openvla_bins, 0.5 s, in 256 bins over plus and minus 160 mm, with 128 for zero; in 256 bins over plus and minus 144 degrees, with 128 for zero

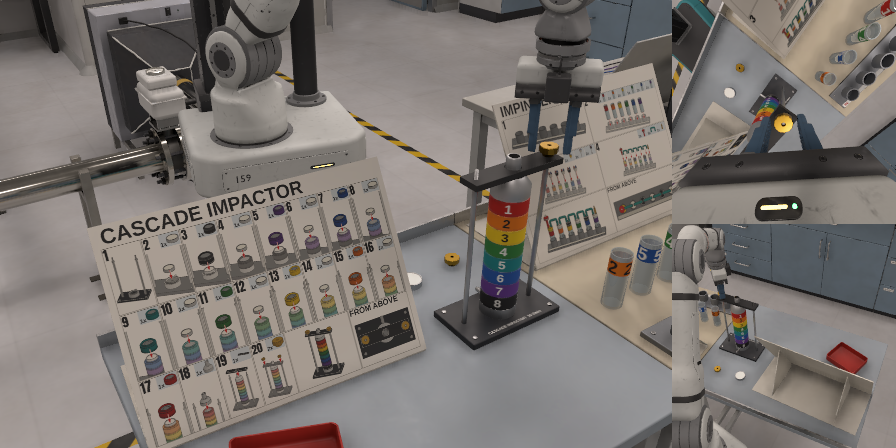R 311 -118 970, 4 86 50, 95 12 -27, 37. Base. Camera 683, -3 -86 -51

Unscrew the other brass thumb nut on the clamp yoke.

128 129 128 130 177 157 86 128 128 128
